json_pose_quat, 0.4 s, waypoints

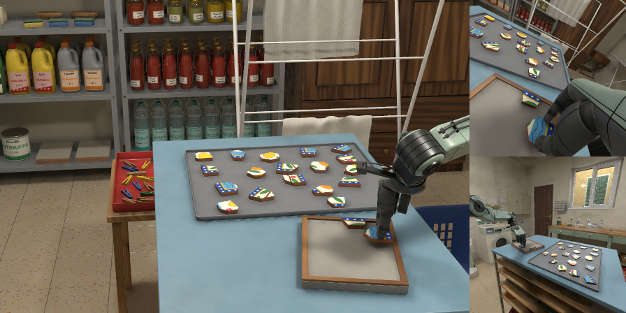R 631 135 59, 12 -3 -99, -27 -96 -1, 16, tips 19 31 149, 21 79 150, 9 54 76, -14 52 68. Base. Camera 1057 1369 758, -8 -92 -39, -100 8 1
{"arm": {"position": [0.631, 0.135, 0.059], "rotation": [0.006, 0.989, -0.136, 0.062], "gripper": 0.016, "thumb": [0.019, 0.031, 0.149], "index": [0.021, 0.079, 0.150], "middle": [0.009, 0.054, 0.076], "ring": [-0.014, 0.052, 0.068]}, "base": [0.000, 0.000, 0.000]}

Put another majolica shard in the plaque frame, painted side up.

{"arm": {"position": [0.630, 0.137, 0.050], "rotation": [0.005, 0.989, -0.136, 0.062], "gripper": 0.001, "thumb": [0.022, 0.050, 0.144], "index": [0.023, 0.061, 0.145], "middle": [0.009, 0.053, 0.077], "ring": [-0.014, 0.051, 0.068]}}
